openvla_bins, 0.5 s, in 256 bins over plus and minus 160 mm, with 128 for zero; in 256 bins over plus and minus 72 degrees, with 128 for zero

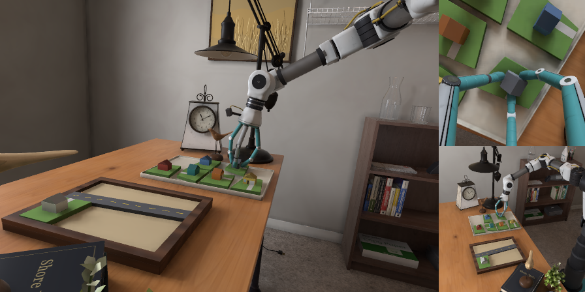R 63 62 926, -27 93 23, 32 -14 94, 28, tips 0 -20 199, 18 10 199, -19 10 199. Base. Camera 297, 7 -97 -22

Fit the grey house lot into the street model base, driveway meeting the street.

102 83 63 125 157 133 20 128 128 128 127 128 128 129 129 128 128 128 128
